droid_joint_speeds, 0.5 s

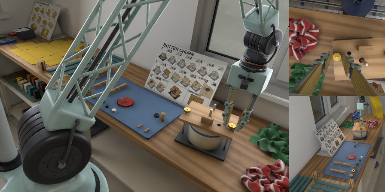R joints 20 30 116 0 34 161, 653 -222 168, -1 0 -100, 1 100 0, 40. Torso joints 167. Base. Camera -148 -395 716, 67 53 -53, 65 -76 7

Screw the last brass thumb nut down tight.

[0.00, -0.04, -0.01, 0.00, 0.06, -0.01, 0.77, 0.000, 0.000, 0.000, 0.000]
